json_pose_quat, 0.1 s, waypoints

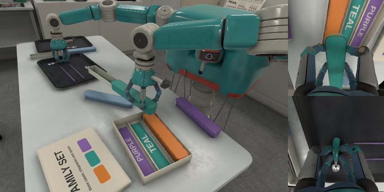R 476 -671 18, 1 -1 -100, 78 62 0, 23, tips 0 -19 123, 19 0 123, 0 17 123, -17 0 123. L 473 -9 100, 0 -1 -100, 72 70 -1, 56, tips 0 34 122, 35 0 122, 0 -35 123, -35 0 122. Base. Camera 825 326 455, -60 -56 -57, -71 70 6
{"right": {"position": [0.476, -0.671, 0.018], "rotation": [0.004, 0.434, 0.901, -0.001], "gripper": 0.023, "thumb": [0.000, -0.019, 0.123], "index": [0.019, 0.000, 0.123], "middle": [0.000, 0.017, 0.123], "ring": [-0.017, 0.000, 0.123]}, "left": {"position": [0.473, -0.009, 0.100], "rotation": [0.000, -0.389, -0.921, 0.003], "gripper": 0.056, "thumb": [0.000, 0.034, 0.122], "index": [0.035, 0.000, 0.122], "middle": [0.000, -0.035, 0.123], "ring": [-0.035, 0.000, 0.122]}, "base": [0.000, 0.000, 0.000]}

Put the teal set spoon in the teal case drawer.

{"right": {"position": [0.476, -0.671, 0.017], "rotation": [0.006, 0.433, 0.901, -0.001], "gripper": 0.000, "thumb": [0.000, -0.008, 0.119], "index": [0.005, 0.000, 0.117], "middle": [0.000, 0.005, 0.117], "ring": [-0.004, 0.000, 0.117]}, "left": {"rotation": [-0.001, -0.388, -0.922, 0.007], "gripper": 0.041, "thumb": [0.000, 0.008, 0.110], "index": [-0.002, 0.002, 0.104], "middle": [0.002, 0.002, 0.106], "ring": [0.002, 0.003, 0.103]}}
